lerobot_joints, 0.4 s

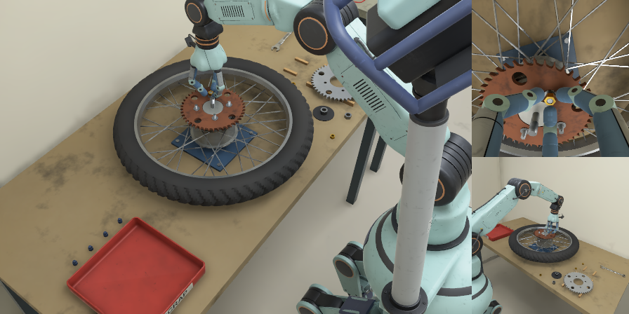R joints -1 38 64 3 71 131, 586 23 148, -7 5 -100, -66 -75 1, 19, tips 0 -17 146, 15 9 146, -15 8 147. Torso joints 194. Base. Camera -168 777 1083, 44 -49 -75, -76 -66 -1
{"j1.pos": -1.0, "j2.pos": 38.2, "j3.pos": 63.9, "j4.pos": 2.9, "j5.pos": 71.2, "j6.pos": 131.3, "grip.pos": 13, "thumb_x.pos": 0.0, "thumb_y.pos": -17.1, "thumb_z.pos": 146.5, "index_x.pos": 14.7, "index_y.pos": 8.6, "index_z.pos": 146.4, "middle_x.pos": -15.3, "middle_y.pos": 8.5, "middle_z.pos": 146.6, "t1.pos": 193.7, "forward.pos": 0.0, "left.pos": 0.0, "turn_left.pos": 0.0}

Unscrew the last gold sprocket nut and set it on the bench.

{"j1.pos": -1.0, "j2.pos": 38.3, "j3.pos": 64.0, "j4.pos": 2.9, "j5.pos": 71.0, "j6.pos": 131.1, "grip.pos": 7, "thumb_x.pos": 0.0, "thumb_y.pos": -12.1, "thumb_z.pos": 146.5, "index_x.pos": 10.7, "index_y.pos": 6.6, "index_z.pos": 146.4, "middle_x.pos": -10.4, "middle_y.pos": 6.5, "middle_z.pos": 146.7, "t1.pos": 193.7, "forward.pos": 0.1, "left.pos": 0.1, "turn_left.pos": 0.0}
